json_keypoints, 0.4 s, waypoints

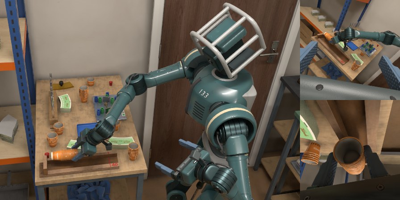R 626 -8 82, 60 -17 -78, -6 97 -25, 48. L 297 339 395, 60 -77 -20, -75 -63 20, 110. Base. Camera 554 1231 1287, -15 -79 -59, -99 14 7
{"right": {"points": [553.7, 12.0, 175.7, 627.5, -41.0, 90.4, 623.7, 24.3, 73.3]}, "left": {"points": [225.6, 431.8, 420.0, 248.7, 297.7, 408.5, 346.1, 379.8, 382.4]}, "base": [0.0, 0.0, 0.000]}

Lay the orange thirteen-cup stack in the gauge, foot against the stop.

{"right": {"points": [554.4, 14.0, 167.5, 628.1, -37.4, 81.6, 624.5, 25.2, 65.4]}, "left": {"points": [225.6, 431.8, 419.5, 248.6, 297.8, 408.0, 346.0, 379.8, 381.9]}, "base": [0.2, 0.5, 0.000]}
